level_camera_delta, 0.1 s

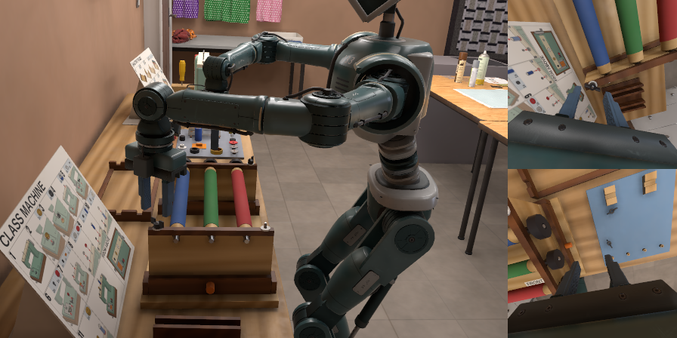R -86 465 1372, 0 100 0, -4 0 100, 46. L -165 440 893, 0 100 2, 87 1 -49, 42. Base. Camera 651, 2 37 93, 100 -5 0

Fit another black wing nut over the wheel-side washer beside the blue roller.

R473534527501487500500 L500500500 B500500500
